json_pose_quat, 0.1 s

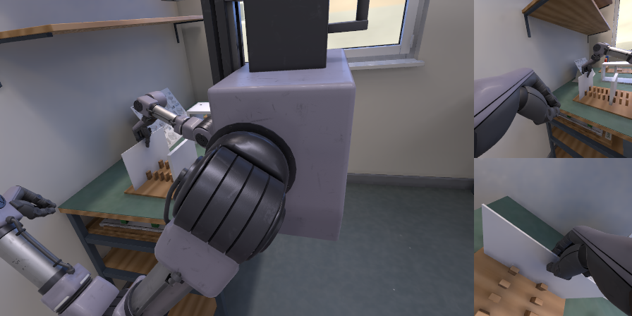R 707 -446 961, -2 0 -100, 100 -2 -2, 0, tips 15 42 124, 21 53 125, 5 54 125, -11 40 63, -27 37 57. L 583 98 1057, -3 -66 -75, -76 50 -42, 0, tips 14 -39 123, 21 -48 125, 5 -50 124, -11 -51 122, -37 -88 109. Base. Camera -56 435 1417, 31 -83 -47, -95 -30 -11
{"right": {"position": [0.707, -0.446, 0.961], "rotation": [0.006, -0.715, -0.699, 0.006], "gripper": 0.000, "thumb": [0.015, 0.042, 0.124], "index": [0.021, 0.053, 0.125], "middle": [0.005, 0.054, 0.125], "ring": [-0.011, 0.040, 0.063], "little": [-0.027, 0.037, 0.057]}, "left": {"position": [0.583, 0.098, 1.057], "rotation": [0.158, 0.387, -0.852, 0.316], "gripper": 0.000, "thumb": [0.014, -0.039, 0.123], "index": [0.021, -0.048, 0.125], "middle": [0.005, -0.050, 0.124], "ring": [-0.011, -0.051, 0.122], "little": [-0.037, -0.088, 0.109]}, "base": [0.000, 0.000, 0.000]}

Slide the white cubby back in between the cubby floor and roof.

{"right": {"position": [0.708, -0.446, 0.962], "thumb": [0.021, 0.078, 0.103], "index": [0.019, 0.034, 0.115], "middle": [0.005, 0.035, 0.114], "ring": [-0.011, 0.040, 0.060], "little": [-0.027, 0.037, 0.055]}, "left": {"thumb": [0.015, -0.042, 0.122], "index": [0.020, -0.051, 0.125], "middle": [0.005, -0.049, 0.125], "ring": [-0.012, -0.051, 0.122]}}
